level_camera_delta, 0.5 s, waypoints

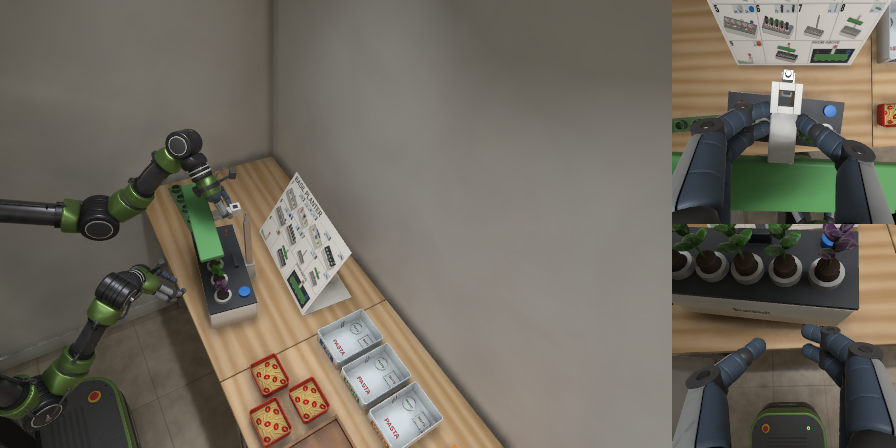R -375 1080 748, 53 76 37, 56 1 -83, 37, tips 0 -28 146, 12 26 147, -12 26 147. L -232 880 894, 32 93 19, 39 5 -92, 22, tips 0 20 145, 12 -20 145, -12 -20 146. Base. Camera 1221, 8 71 70, 99 -11 0

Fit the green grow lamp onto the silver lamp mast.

R500500500500500500499t500499500i500500500m500500500 L526513505521499492485t500475489i500522491m500522490 B500500500
